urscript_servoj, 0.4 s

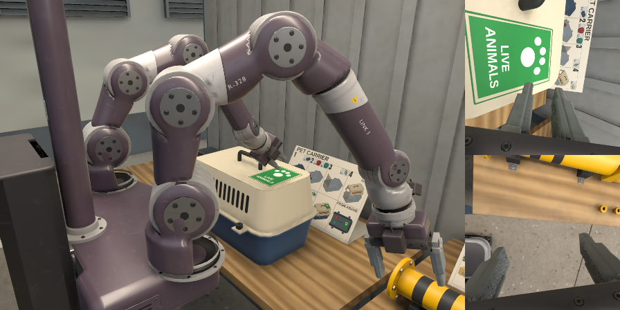R joints 30 1 49 93 -13 18 144, 409 -405 350, 25 -22 -94, 28 -92 29, 94. L joints -11 23 35 91 45 -22 -132, 607 145 363, 74 13 -65, 67 -12 74, 26. Torso joints 881. Base. Camera -185 -645 780, 57 75 -33, 80 -60 0
servoj([0.5178, 0.0137, 0.8578, 1.6303, -0.2229, 0.3121, 2.5076]) # right
rq_move(0) # right
servoj([-0.1874, 0.4064, 0.6058, 1.5872, 0.7779, -0.3884, -2.2982]) # left
rq_move(183) # left
set_torso([0.881])
set_base([0.000, 0.000, 0.0000])

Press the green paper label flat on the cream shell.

servoj([0.5185, 0.0132, 0.8576, 1.6311, -0.2220, 0.3129, 2.5065]) # right
servoj([-0.1539, 0.7484, 0.3602, 1.3864, 0.9251, -0.3104, -2.6809]) # left
rq_move(235) # left
